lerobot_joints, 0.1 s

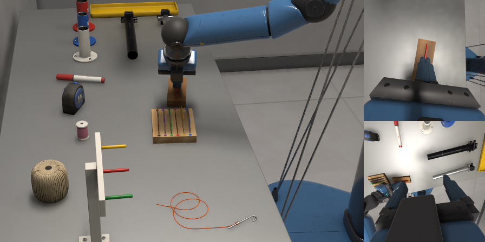R joints -4 33 81 0 -115 4, 612 -182 273, 0 0 -100, 0 -100 0, 94. L joints -13 18 59 31 -75 90, 507 7 47, -5 -50 -87, -100 8 0, 0. Torso joints 818. Camera 603 1409 854, -7 -83 -55, -100 6 2
{"right_j1.pos": -3.6, "right_j2.pos": 33.0, "right_j3.pos": 81.5, "right_j4.pos": 0.0, "right_j5.pos": -114.5, "right_j6.pos": 3.6, "right_grip.pos": 100, "left_j1.pos": -12.6, "left_j2.pos": 17.8, "left_j3.pos": 59.1, "left_j4.pos": 30.9, "left_j5.pos": -75.0, "left_j6.pos": 90.1, "left_grip.pos": 1, "t1.pos": 818.3}

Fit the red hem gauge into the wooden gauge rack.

{"right_j1.pos": -3.6, "right_j2.pos": 33.0, "right_j3.pos": 81.6, "right_j4.pos": 0.0, "right_j5.pos": -114.6, "right_j6.pos": 3.6, "right_grip.pos": 100, "left_j1.pos": -12.3, "left_j2.pos": 16.2, "left_j3.pos": 65.8, "left_j4.pos": 30.3, "left_j5.pos": -79.4, "left_j6.pos": 92.4, "left_grip.pos": 0, "t1.pos": 818.4}
